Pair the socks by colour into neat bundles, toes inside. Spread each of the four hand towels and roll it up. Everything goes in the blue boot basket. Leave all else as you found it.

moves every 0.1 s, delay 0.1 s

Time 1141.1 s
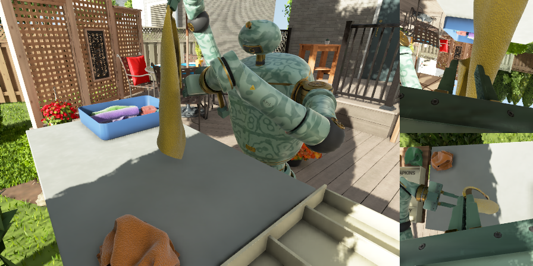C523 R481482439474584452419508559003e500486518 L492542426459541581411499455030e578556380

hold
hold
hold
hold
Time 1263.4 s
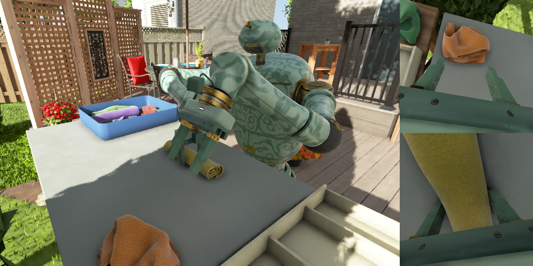C523 R495606434500600500576500565073e469542501 L489561351452579462438500578070e577557380

hold
hold
hold
R501499500500500500490
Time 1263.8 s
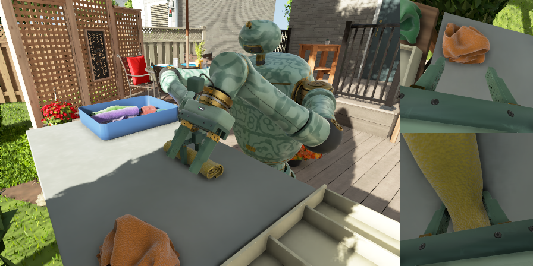C523 R494606434500600500576500565053e469542502 L489561351452579462438500578070e577557380

R501499500500500500490
R501499501500500500490
R500500501
hold
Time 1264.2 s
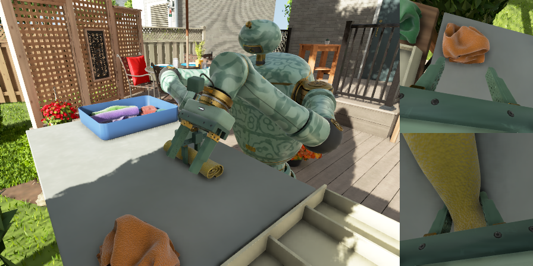C523 R495606434500600500576500565035e469542502 L489561351452579462438500578070e577557380

hold
R501499500500500500490
R501499500500500500490
hold
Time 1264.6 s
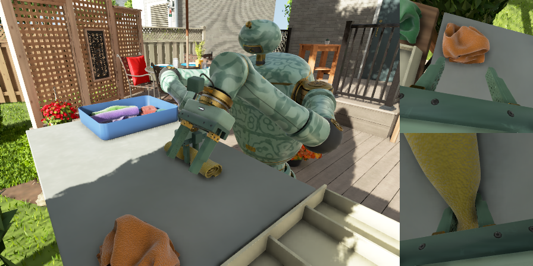C523 R495606434500600500576500565027e469542501 L489561351452579462438500578070e577557380

R500500501500500500493
hold
hold
hold
R501490501
